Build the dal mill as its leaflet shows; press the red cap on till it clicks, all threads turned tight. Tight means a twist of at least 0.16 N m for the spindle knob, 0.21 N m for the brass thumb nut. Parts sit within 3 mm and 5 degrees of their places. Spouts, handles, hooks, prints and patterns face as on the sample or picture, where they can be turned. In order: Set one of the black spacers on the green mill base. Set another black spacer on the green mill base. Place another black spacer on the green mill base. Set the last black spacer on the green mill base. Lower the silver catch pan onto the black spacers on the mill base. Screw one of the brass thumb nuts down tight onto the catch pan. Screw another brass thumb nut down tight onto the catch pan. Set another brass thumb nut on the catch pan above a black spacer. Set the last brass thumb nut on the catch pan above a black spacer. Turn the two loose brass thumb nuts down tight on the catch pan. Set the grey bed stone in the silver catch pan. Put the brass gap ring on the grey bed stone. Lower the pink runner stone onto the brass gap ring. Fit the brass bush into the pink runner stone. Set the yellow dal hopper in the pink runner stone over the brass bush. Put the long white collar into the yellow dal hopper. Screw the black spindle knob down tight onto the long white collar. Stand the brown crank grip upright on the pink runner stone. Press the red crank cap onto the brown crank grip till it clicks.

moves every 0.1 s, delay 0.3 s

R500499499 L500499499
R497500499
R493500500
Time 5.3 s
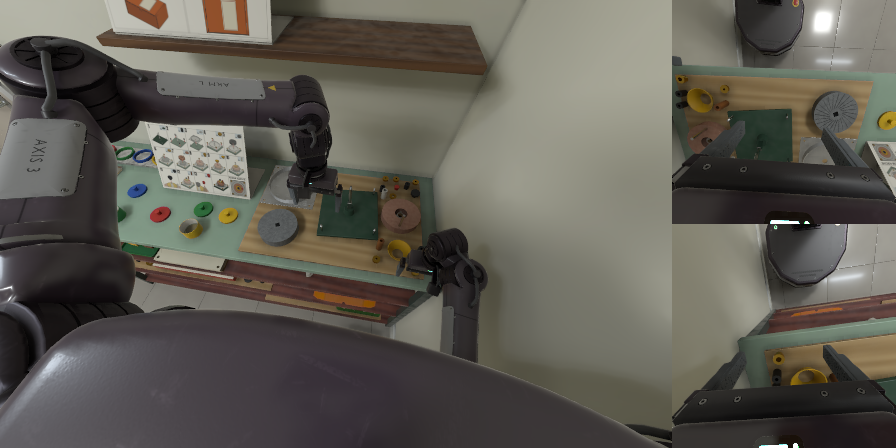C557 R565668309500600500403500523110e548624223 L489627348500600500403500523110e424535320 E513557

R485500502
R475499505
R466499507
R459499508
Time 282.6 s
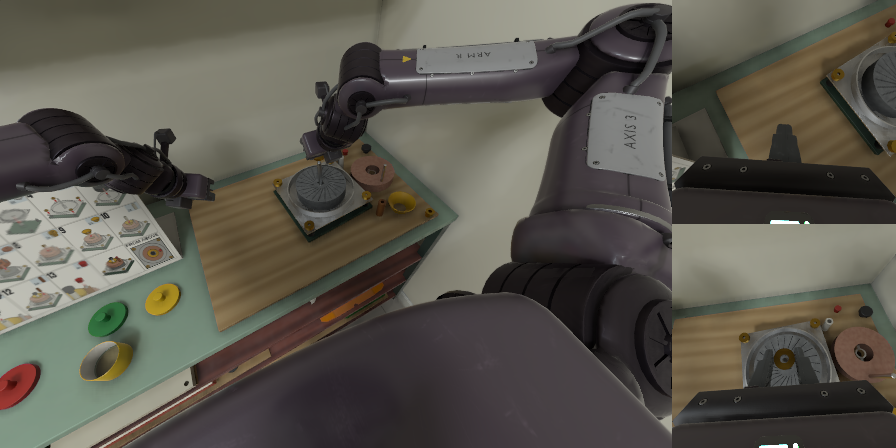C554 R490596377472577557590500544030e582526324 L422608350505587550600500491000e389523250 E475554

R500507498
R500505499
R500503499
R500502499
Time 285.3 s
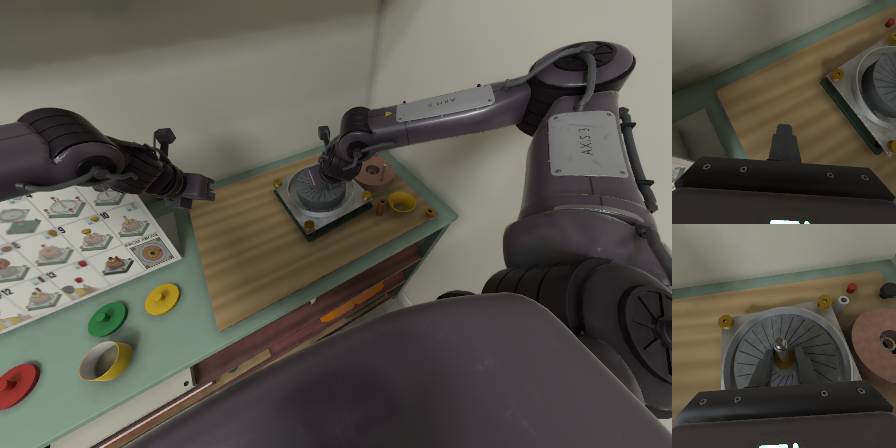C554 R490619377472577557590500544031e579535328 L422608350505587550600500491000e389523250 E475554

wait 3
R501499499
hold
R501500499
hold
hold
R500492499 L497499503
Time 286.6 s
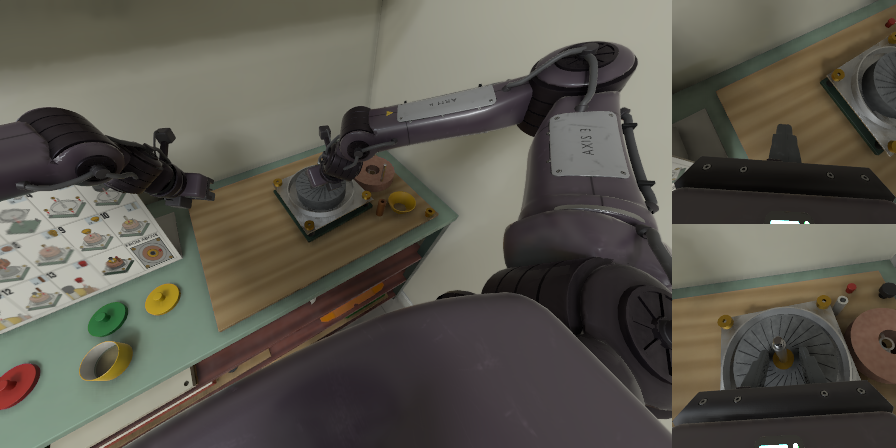C554 R490618377472577557590500544043e579535328 L422608350505587550600500491000e389523251 E475554

R486452493503511500500e470475502 L473498538495498500500
R473460488503512500500e453477505 L474498535495498501500
R461472483503512501500e437472501 L477498530496499501500
R455483480503511500500e426466492 L484498521498499500500
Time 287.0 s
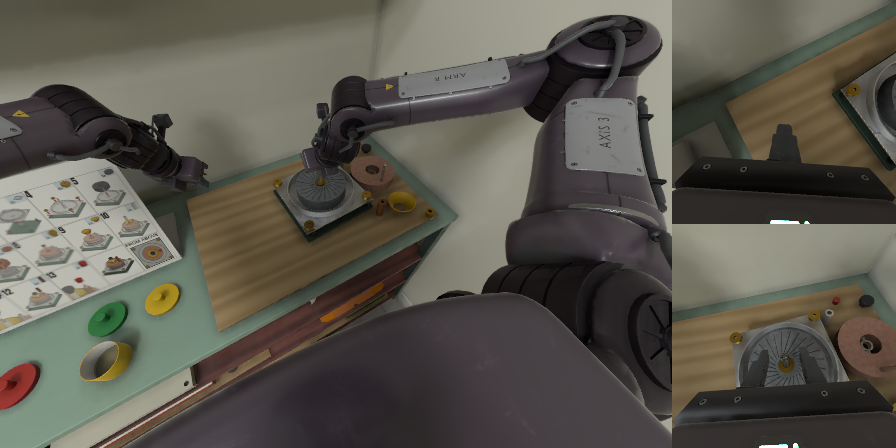C554 R488599377478574563595500533043e573525327 L412607365504590543600500492000e400525264 E475554

R454489479503510500500e422467481 L490497512499499500500
R456492478503509500500e429473474 L495497504
R463494481502508500500e440484474
R474496487502505501500e458492479
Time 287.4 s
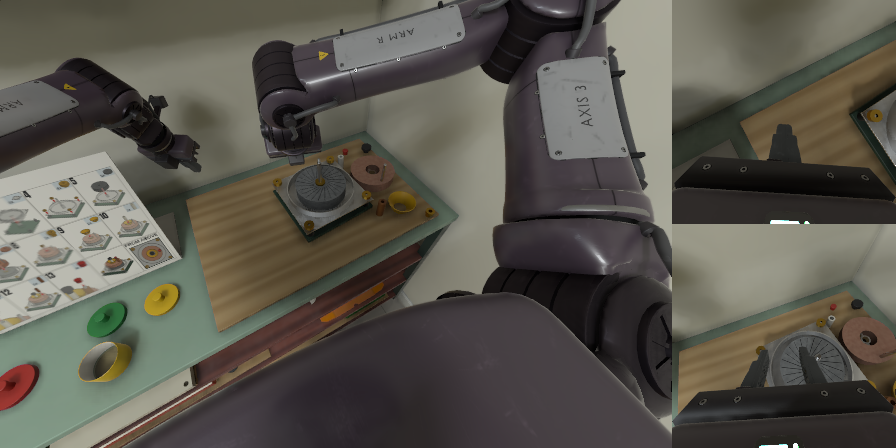C554 R471589370489571569599500516043e543510323 L404607377503593537600499494000e412530275 E475554

R485497493501503501500e474495484
R495499497e487498491
R500499499500500500500e495501498
hold
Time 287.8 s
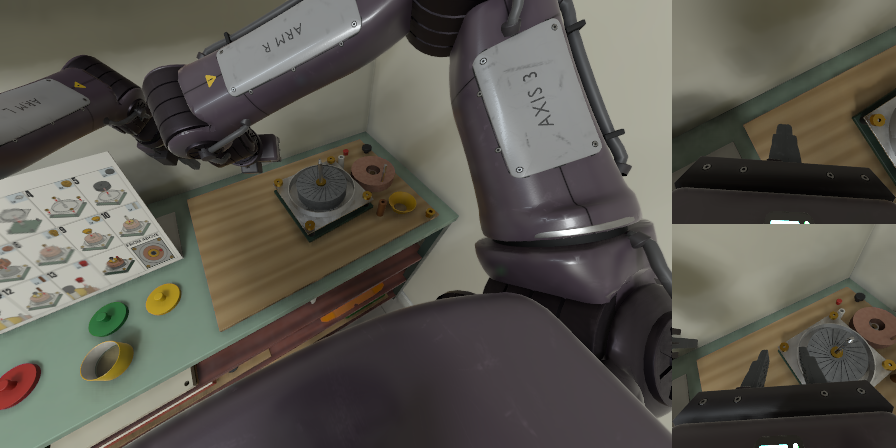C554 R458587364496569572600500506043e527505316 L404607378503593538600499494000e413530276 E475554

hold
hold
hold
hold
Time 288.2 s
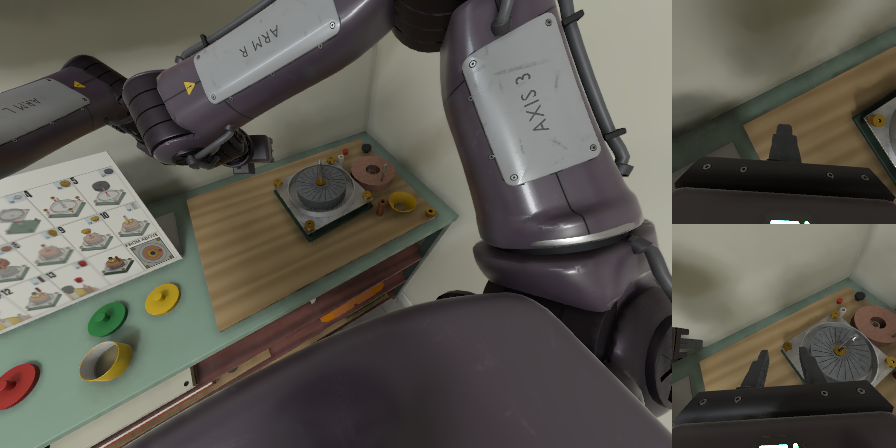C554 R456586363497569573600500504043e523504313 L404607378502593538600500494000e412530276 E475554

L502499498
hold
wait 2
B500500497
B501498489
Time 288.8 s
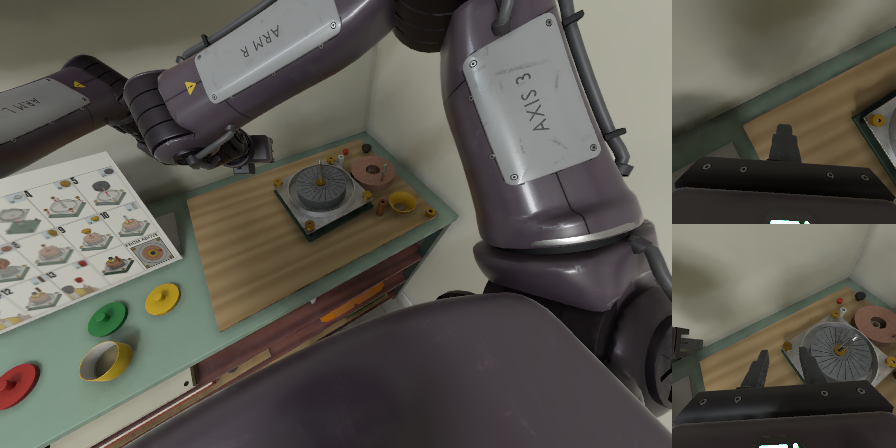C554 R456586363497569572600500505043e523504313 L404607378502593538600500494000e412530276 E475554

B501496476
B502494463
B503493452
R503500500 B503492443
B503491436
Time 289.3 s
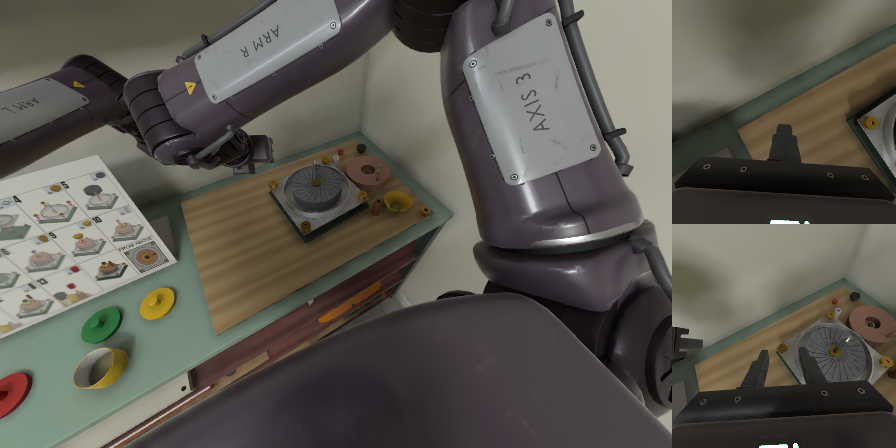C554 R456586363497569573600500505043e524504313 L404607379503593538600499494000e413530276 E475554

B503490431
B504489428
B504489426
B503489428
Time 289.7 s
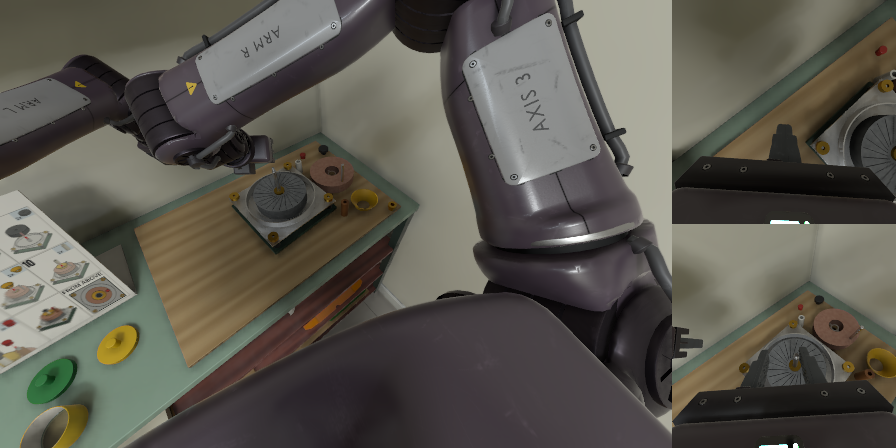C554 R456587363497569572600500505043e527504313 L404607378503593537600500494000e415530278 E475554

B503489431
B503490437
B503492444
L500499497 B503494454
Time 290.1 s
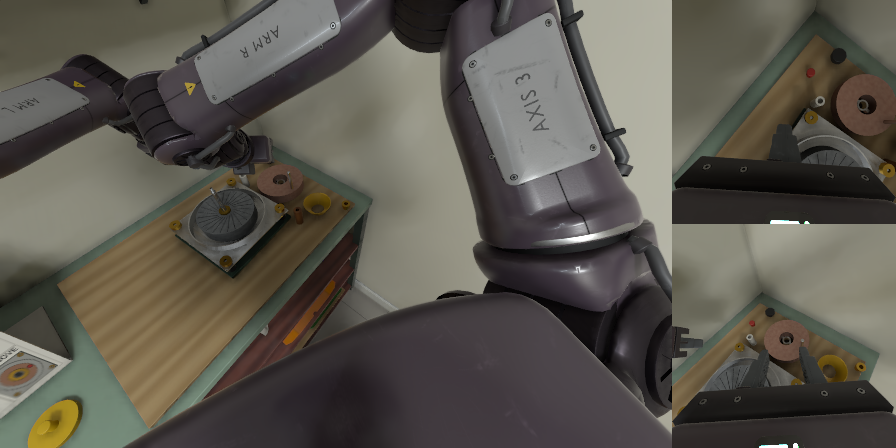C554 R456587363497569572600500505043e526504312 L404607378503593537600500494000e414530278 E475554

B502495465
R499499498 B501496476
B500498489
hold
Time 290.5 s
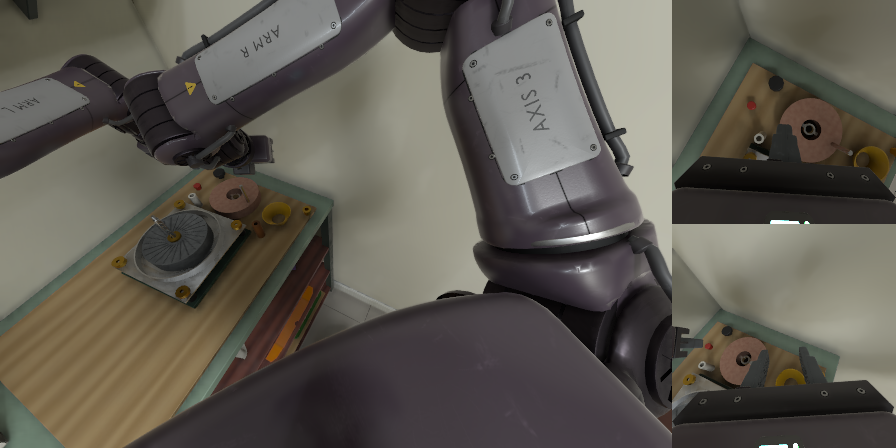C554 R456586363496569572600500505043e523504312 L404607378502593537600500494000e412530275 E475554

hold
hold
hold
hold
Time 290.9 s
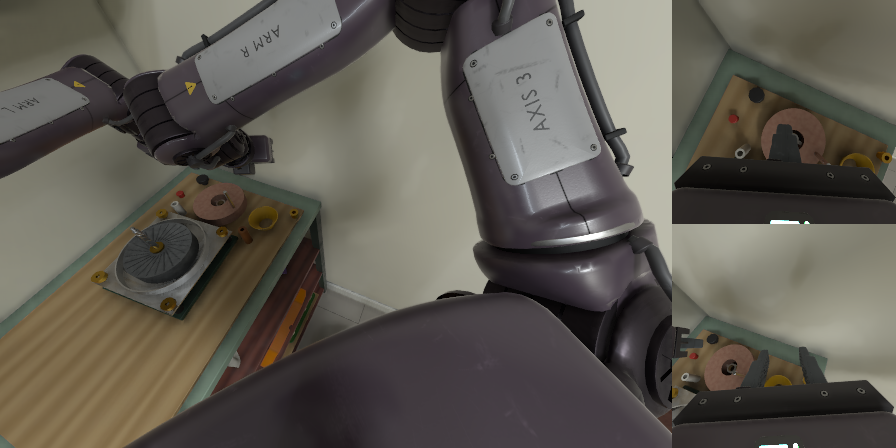C554 R456586363496569572600500505043e523504312 L404607378502593537600500494000e412530275 E475554

hold
hold
hold
hold
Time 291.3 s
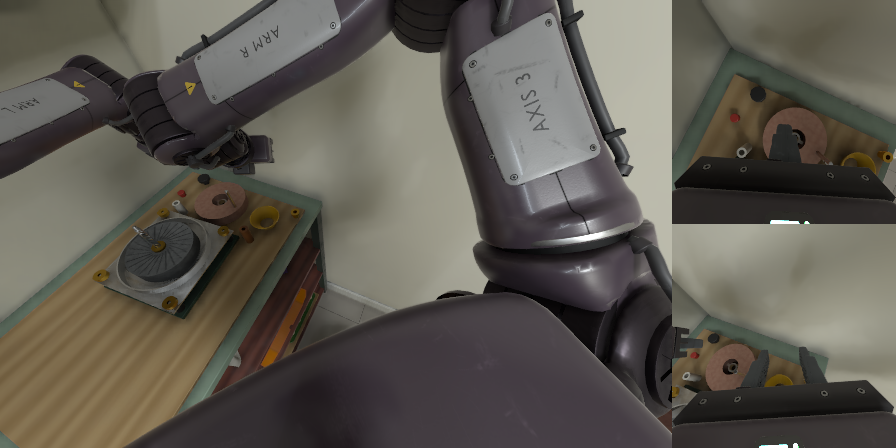C554 R456586363497569572600500505043e523504313 L404607378502593538600500494000e413530276 E475554

R498504500500500500460 L498503497
R495510502500500500460 L493509495500499500500
R489519504501501500460 L485519491500498500500e492517500
R484528505 L478527488500498500500
R479535506501501500465 L474530487500498500500
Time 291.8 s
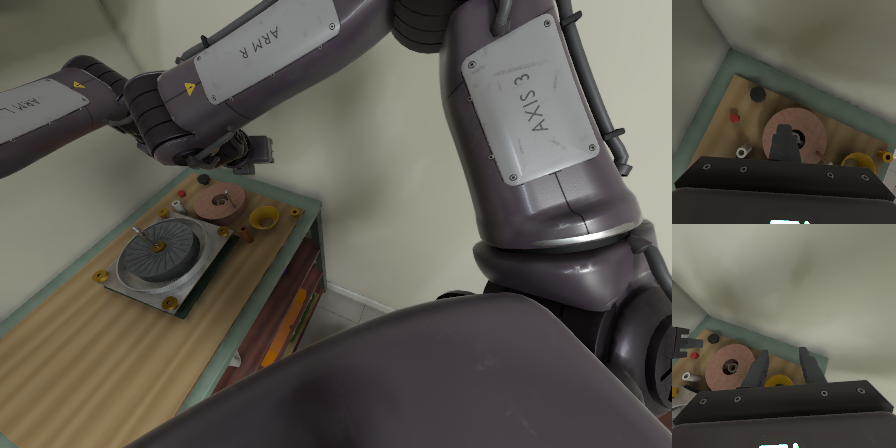C554 R455587363497569572600500505043e523505313 L403607378502593538600500494000e412530276 E475554

R477539507501502500500 L476528487500497500500
R477540507e471544502 L484520490
R478539507501501501500e476548503 L491511493
R481536506501501501500e480549502 L498504497
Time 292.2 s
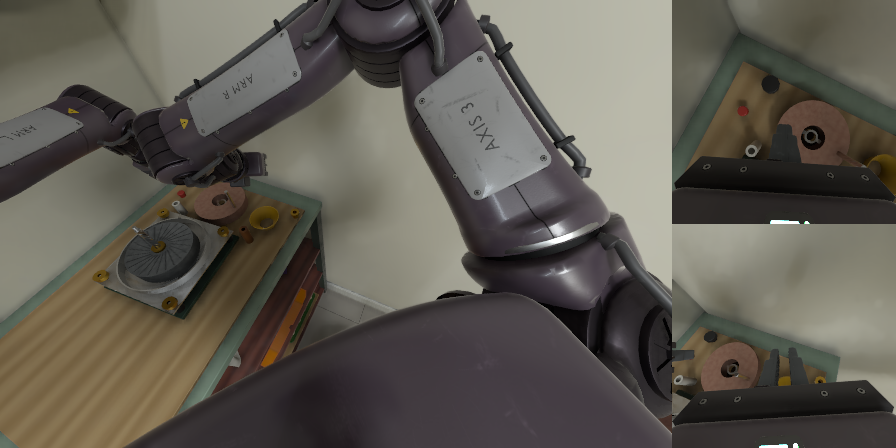C554 R447602367498568573600500503000e509518314 L393620374501593537600500498000e405538273 E475554

R484530505501501500500e484546499
R489521504501501500500e488534496
R494512502e493523498
R498505500e497512499
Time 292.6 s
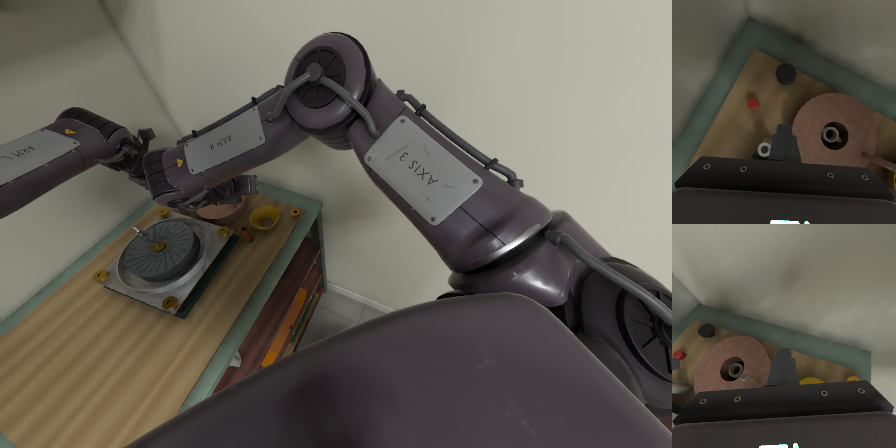C554 R438617370500567574600500500000e503533314 L389625372501593538600499499000e404540272 E475554

hold
hold
hold
hold
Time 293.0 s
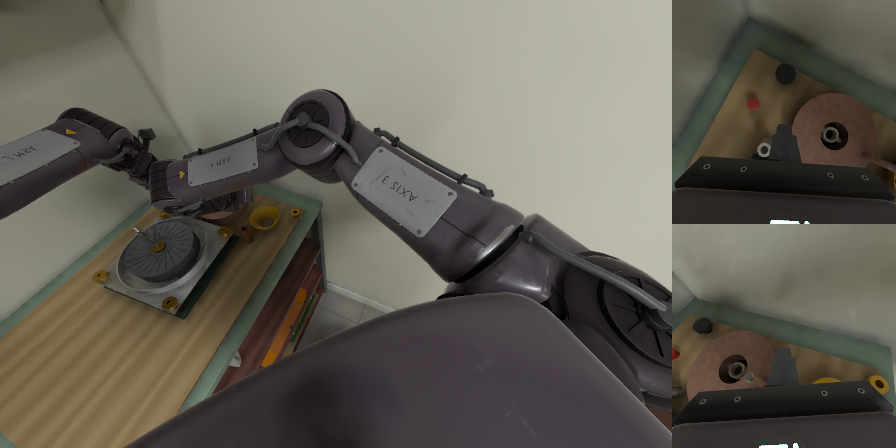C554 R434624371501567574600499499000e499543314 L389625372501593538600500499000e404540272 E475554

hold
R503499500
L503499499
R503499500
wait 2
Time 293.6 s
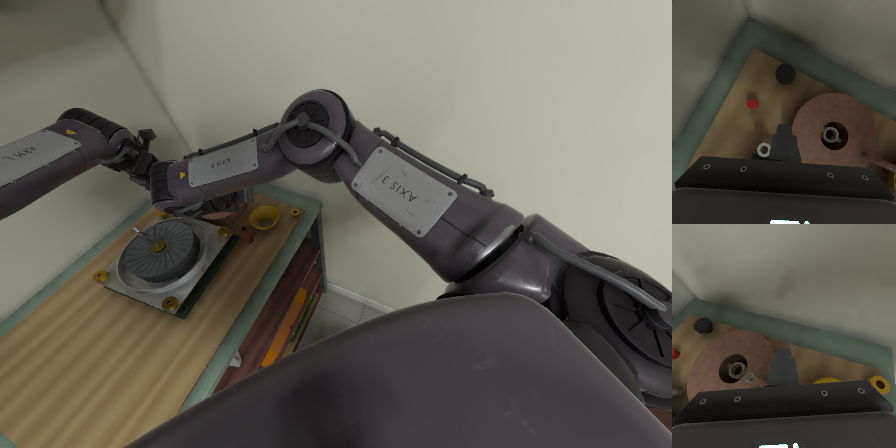C554 R434624371500567574600500500000e499543314 L389625372501593537600500499000e404540272 E475554

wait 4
L501503498500499501500
R502500499 L501509498
R501504499 L502518498
R500510499e498513498 L501523498
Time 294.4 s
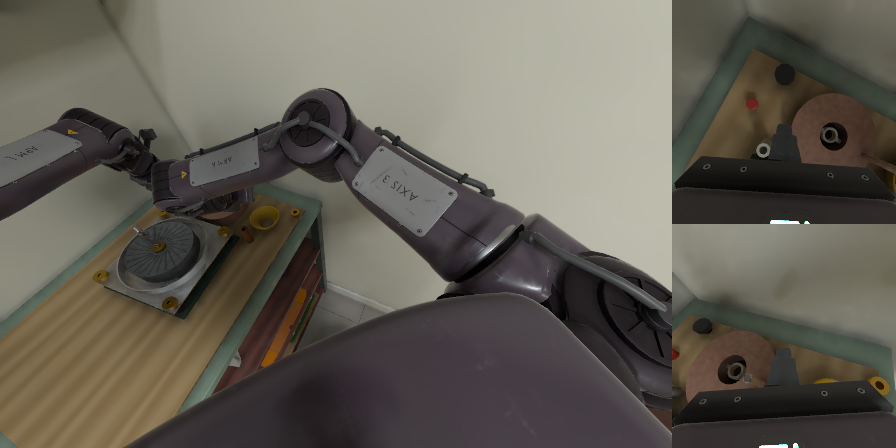C554 R435624371500567574600500500000e500542314 L389625372501593537600500499000e404540272 E475554

R500517499e499522500 L501519498
R501522499e499525499 L502512498
R502519499e498520499 L505505499
R501512498e499515500 L507500498500501499500
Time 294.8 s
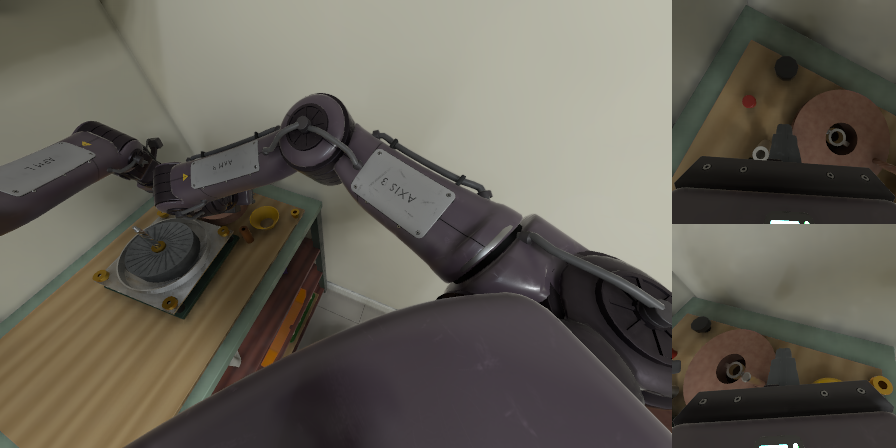C554 R434627371500567574600500500000e499547314 L389634372500593537600500500000e405545274 E475554

R499505499500500501500e499511499 L508498498
R497501499500499501500e499508498 L508499498
R495499499e498508498 L511499498500501499500
R494499499500499502500e498507498 L514499498
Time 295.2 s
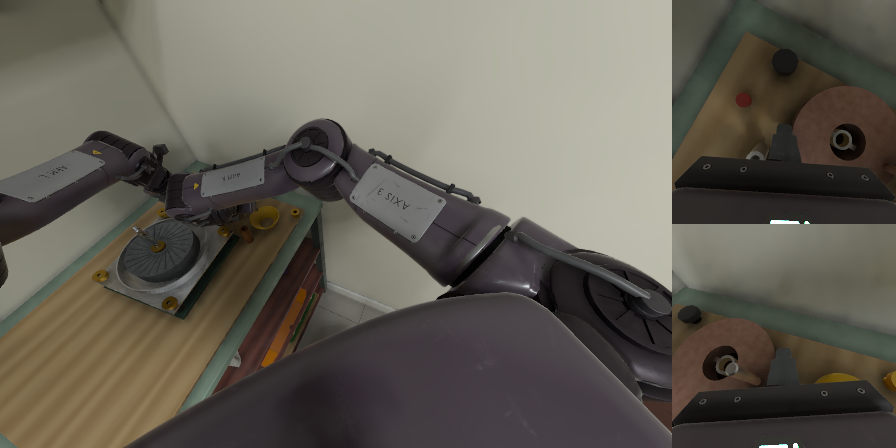C554 R434635371500567574600500500000e499553314 L390636372501593537600500499000e405546273 E475554

R492499499500498502500e498508497 L517499499500502498500
R490499499500498502500 L519499499
R489499499 L520499499
L520499500
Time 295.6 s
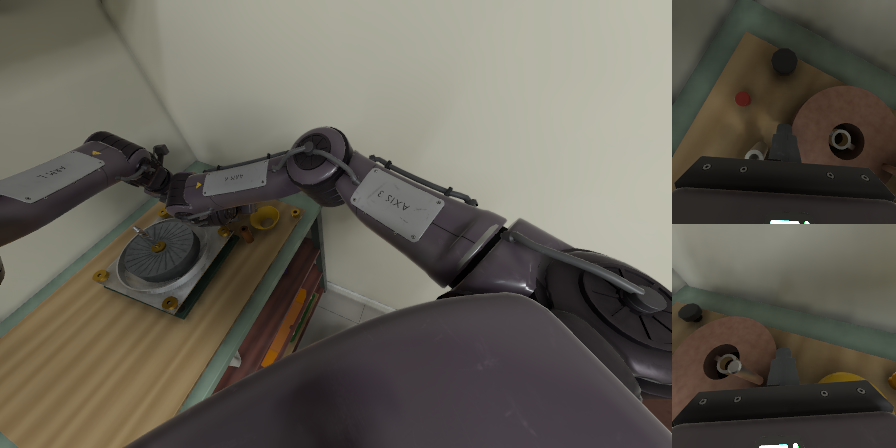C554 R433635371500567574600500500000e500555314 L390636372499593538600500501000e405546273 E475554

hold
hold
R490496498 L521496501
R490492498 L521492501
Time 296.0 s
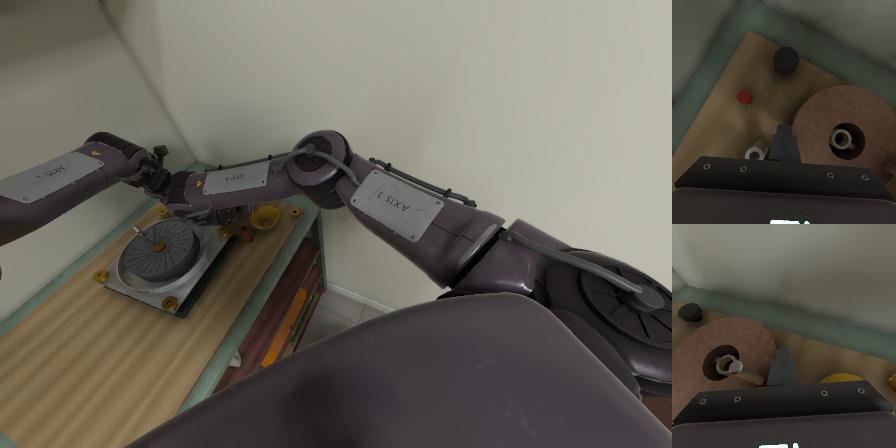C554 R433635372501567574600499500000e499556314 L390636371498593538600501502000e404546273 E475554

R490484497 L521485501500504496500
R490477495 L521479500
R490478495 L521480499
R490484495 L521486499
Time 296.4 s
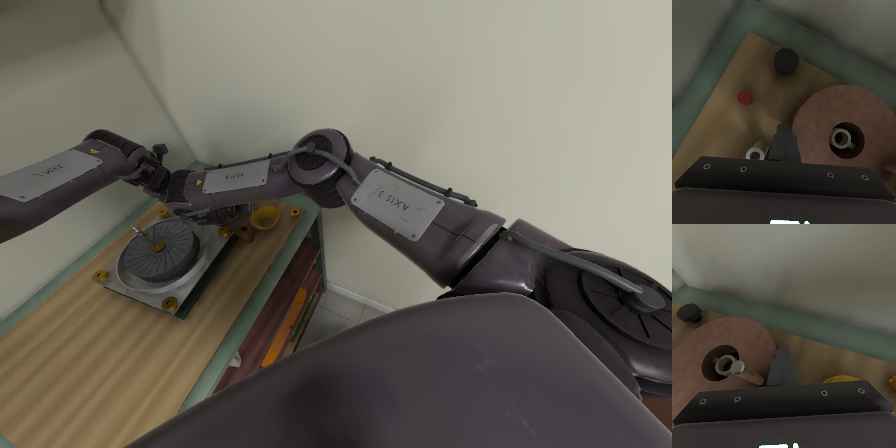C554 R433633371501567574600498500000e501554314 L390634371498593537600501502000e405544272 E475554

R489489495 L521492500
R489493496
hold
L521496501
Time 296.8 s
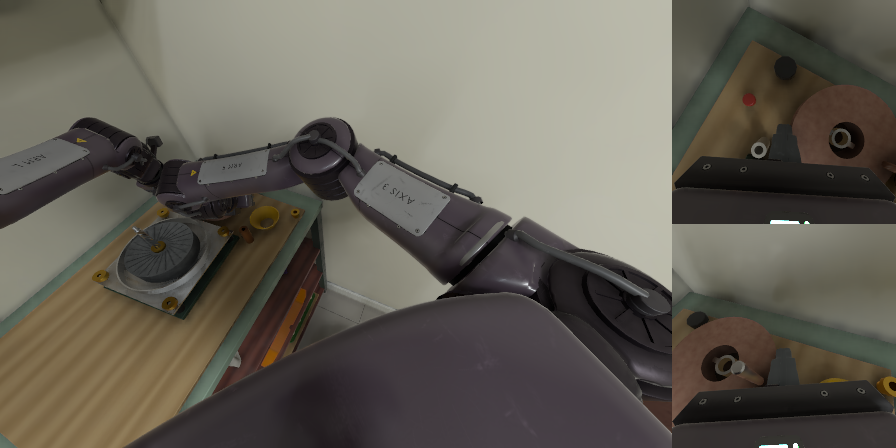C554 R433629372501567574600498500000e501552315 L390629371498593537600501502000e404541272 E475554

hold
R490493495 L521495500
R490489495 L521492500
R489484495 L521487500
R489476494 L520478499
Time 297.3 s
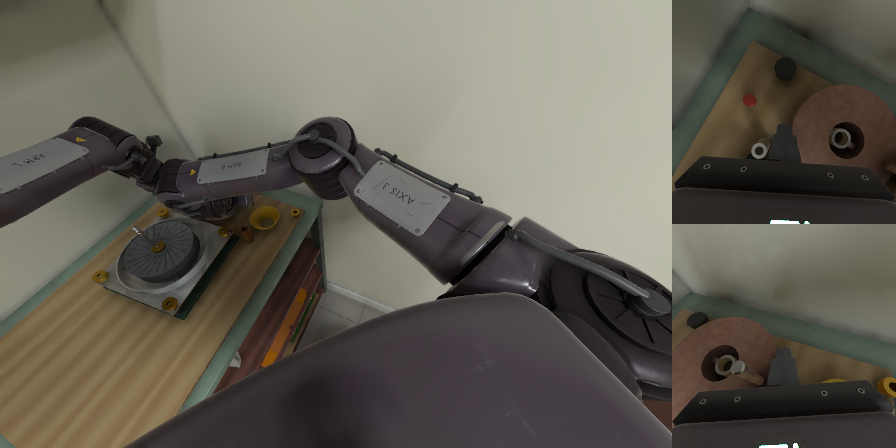C554 R433629371501567574600498500000e501552315 L390629371498593537600501502000e404541271 E475554

R489468493500497504500 L520470497
R488466493500494504500 L520468493501500496500
R487469495501490504500 L519471490501496496500
R486473496500487504500 L519474488501493497500
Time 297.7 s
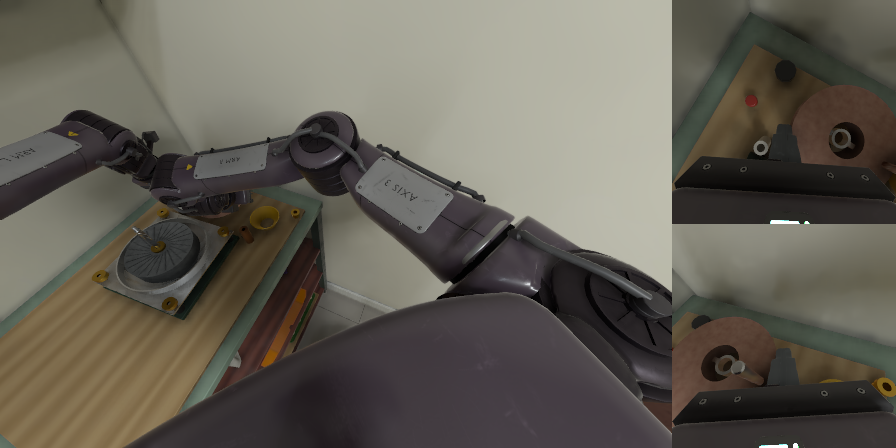C554 R433624371501567574600498500000e502549315 L390625370498593537600501502000e403539270 E475554

R486474497500485504500 L519476487500491497500
R485475496500483504500 L519476486501490496500
R484474494500483504500 L518476485501489496500
R483474491500484504500 L517475485501489497500
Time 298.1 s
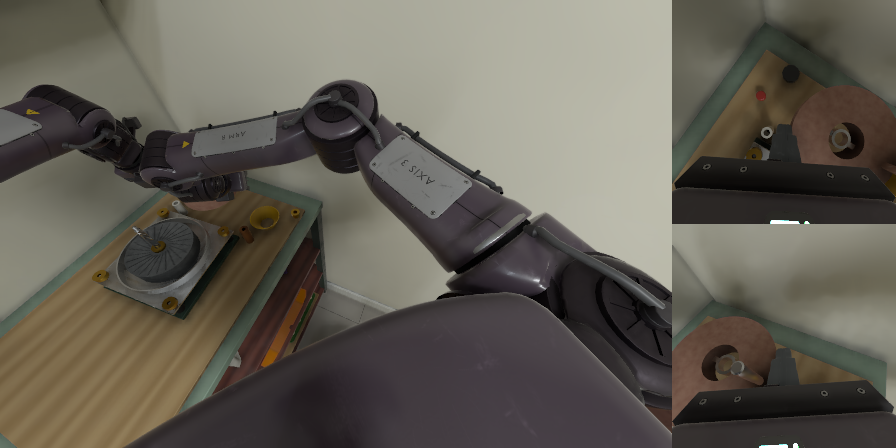C554 R432613371493567574599498511000e507541320 L390614366494593537599501513000e399531265 E475554

R482474490500484504500 L517475485502490497500
R482475490500483504500 L517476486502490497500
R481476489499483504500 L516477487502489497500
R481477488499483503500 L517477487502489497500
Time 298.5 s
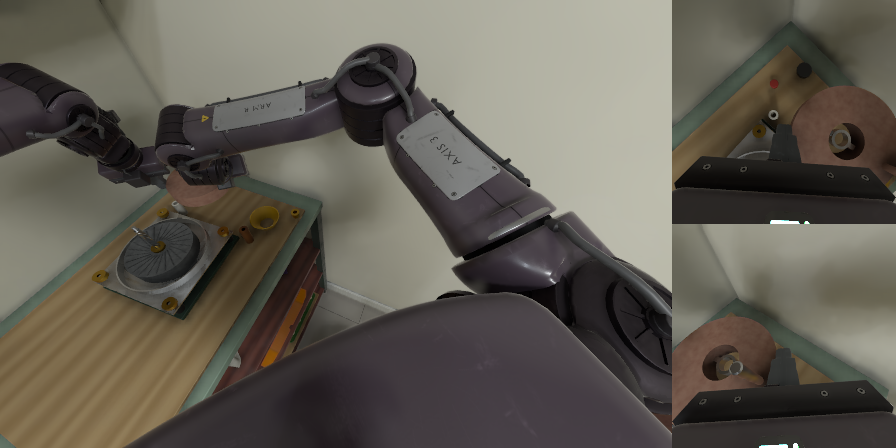C554 R430605372477567570595499532000e517534324 L389606358486593535594501534000e396526259 E475554

R481478487499483503500 L517477487502489497500
R480479485499483504500 L516478487502489498500
R479480484499483504500 L515480487502489498500e503490497
R479481482499482503500 L515481487503489498500e505486496
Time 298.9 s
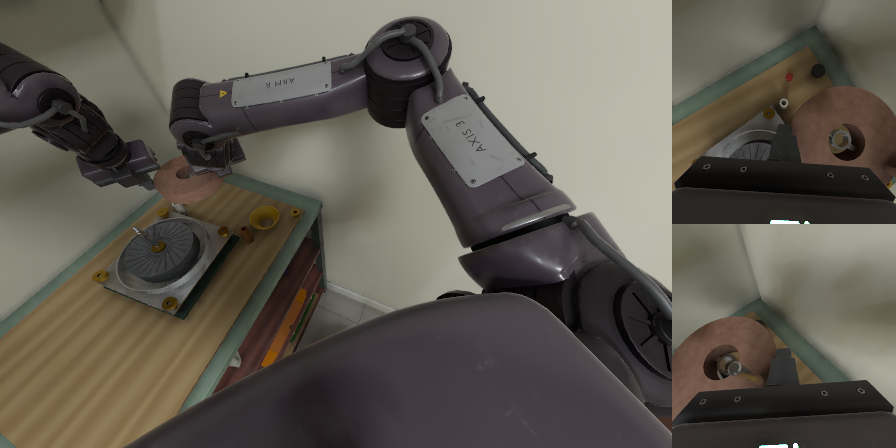C554 R426597372463568564586499551000e525529327 L390598350480593531585501553000e393523254 E475554

R479482481499482503500 L515482487503489498500e506485496
R479484479499483503500 L515484486503489498500e507484496
R479485478499483503500 L514485487503489498500e508484496
R479487476499482503500 L513486487503489498500e508485497
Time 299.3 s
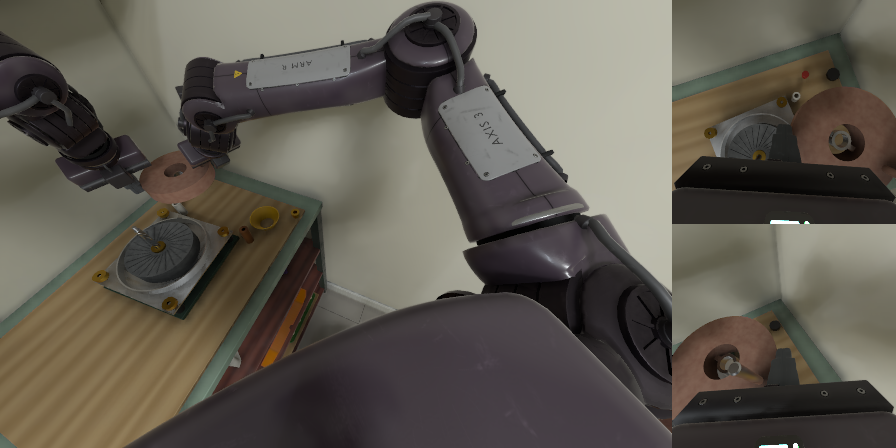C554 R422591370450568554573499569000e530526328 L390592341473593526572501570000e393518251 E475554

R478488475499482503500 L513487487503489498500e508486497
R478489473499483503500 L513489486503488499500e508487497
R478490472498482503500 L512490486503488499500e506490498
R478492470498482503500 L511491487503489499500e505491497
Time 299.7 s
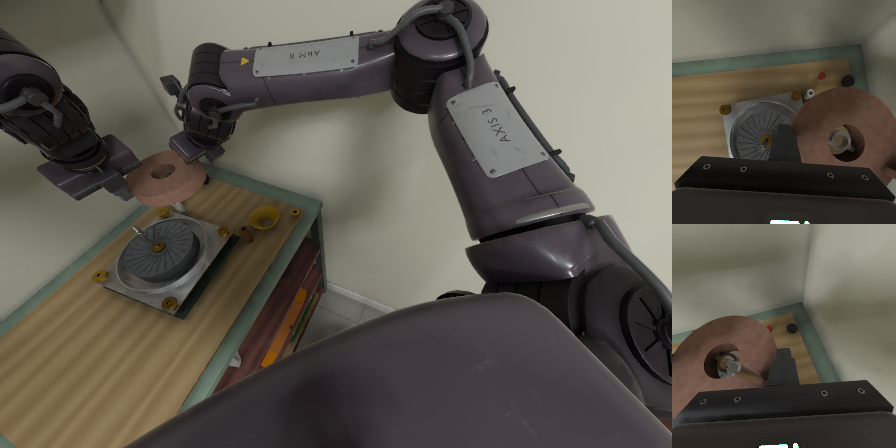C554 R416587366439568540554499584000e532525328 L391588331468593519553501585000e396509246 E475554

R478493469498482503500 L510493487503488499500e507490497
R478494467498482503500 L511494487504488499500e508489497
R479495466498482503500 L510495487504488499500e508489496
R479495465498482502500 L510495487503488499500e506493498
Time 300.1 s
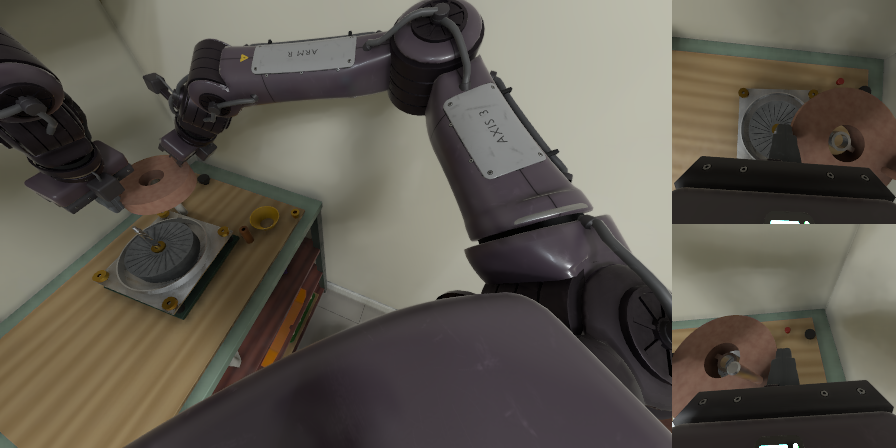C554 R409586361431568526535499594000e530526328 L393587321464593512534501594000e398505244 E475554

R479495464498483502500 L509495487503489499500e505494498
R479496464497483502500 L508496488504489500500e507491498
R480497463497482502500 L508496489504488500500e509490499
R482497463497482502500 L508495491504488500500e510490499
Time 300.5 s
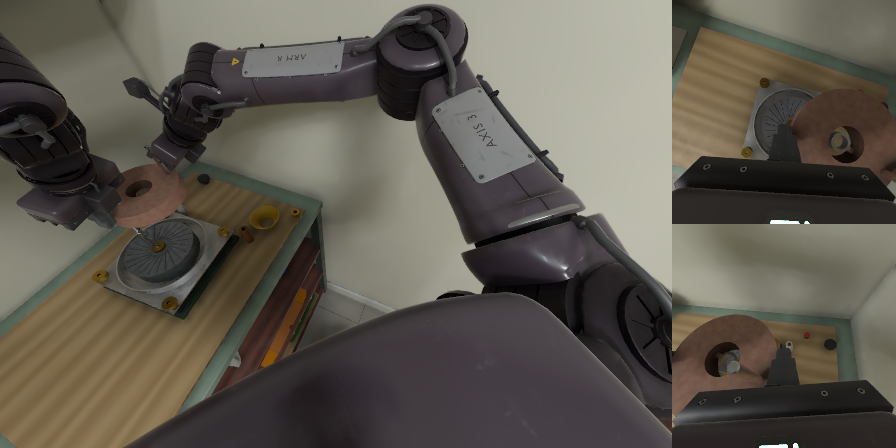C554 R402586355428568512516499599000e527527327 L394587313462593505515501599000e399501241 E475554

R485497464497484501500 L508496493503490500500e506494500
R488496468497487501500 L506495497503493500500e502499501
R492496473497491501500 L504495502504496500500e501500501
R495496477497494501500 L504494506e501500502
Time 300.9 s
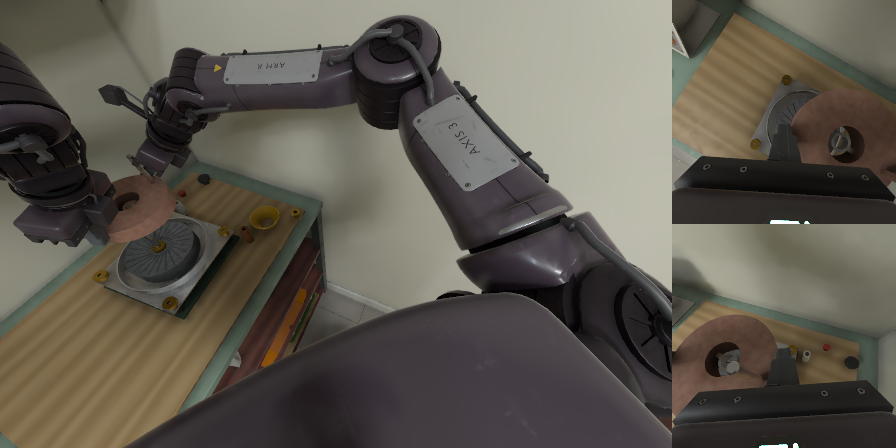C554 R394587346427568495493500600000e518529324 L395588303462592496491500600000e403497239 E475554

hold
hold
hold
hold
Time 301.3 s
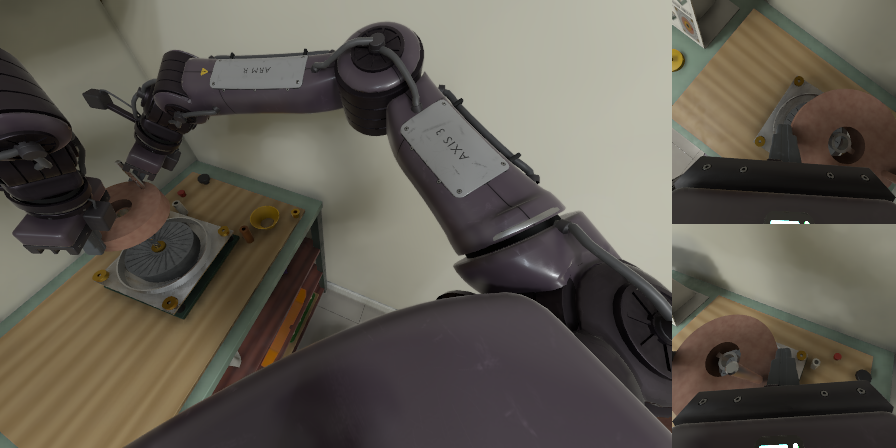C554 R392587343427568490486499599000e516530323 L396589300462592493484501599000e403497238 E475554

R499496481497496501500
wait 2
R498496479496494501500 L504495508503500500500
R496496477496493501500 L504495506503498500500
R495497477496492500500 L504495506503498500500
R495499477496492500500 L504495506504498500500e505497503
